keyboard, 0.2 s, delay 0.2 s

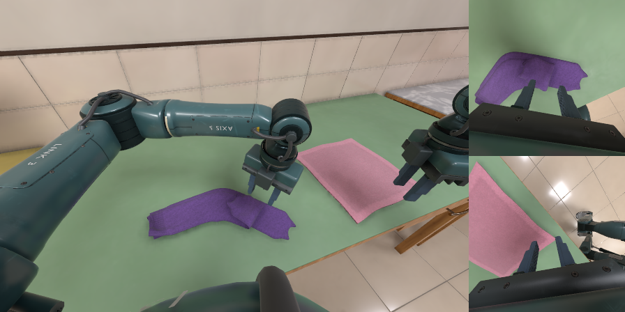R 384 318 263, 1 100 -1, -17 -1 -99, 34. L 66 356 277, -11 99 7, 84 14 -53, 45. Base. Camera 1271, 0 65 76, 100 0 0

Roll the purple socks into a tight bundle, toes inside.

L> d18 f13 s10 k1 l2 x3
